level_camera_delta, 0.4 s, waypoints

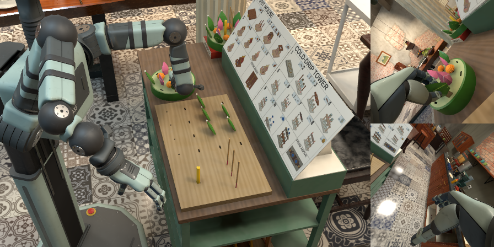R -116 776 589, 0 100 0, 97 0 -24, 81, tips 13 -10 103, 18 89 104, 3 90 105, -11 90 102. L -57 1120 1448, -12 92 38, 19 40 -90, 8, tips 13 -30 104, 20 -51 105, 6 -50 105, -8 -34 53. Base. Camera 1214, -1 68 73, 100 2 0

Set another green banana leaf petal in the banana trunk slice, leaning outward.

R500500500500500500500 L501502500500500500492t500496499i500501500m500502499r500500500 B500500500
